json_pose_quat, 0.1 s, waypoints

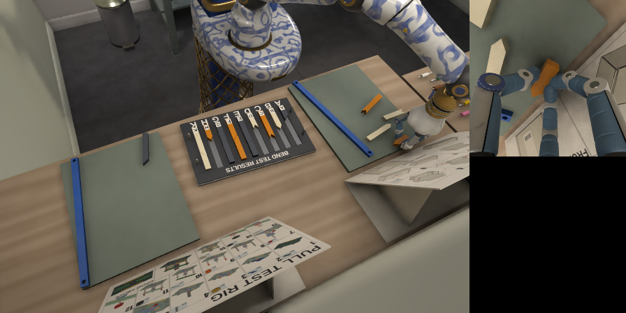R 632 237 33, -3 0 -100, 100 9 -3, 9, tips 0 -18 146, 5 8 142, -5 8 142. Base. Camera 839 -447 751, -44 23 -87, 43 90 3
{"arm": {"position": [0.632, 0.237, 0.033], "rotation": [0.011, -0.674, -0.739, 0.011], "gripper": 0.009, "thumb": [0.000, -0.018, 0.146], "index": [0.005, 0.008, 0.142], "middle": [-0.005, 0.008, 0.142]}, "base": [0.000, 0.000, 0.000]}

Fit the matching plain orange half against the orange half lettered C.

{"arm": {"position": [0.632, 0.236, 0.053], "gripper": 0.000, "thumb": [0.000, 0.004, 0.134], "index": [-0.011, -0.006, 0.128], "middle": [0.011, -0.006, 0.128]}}
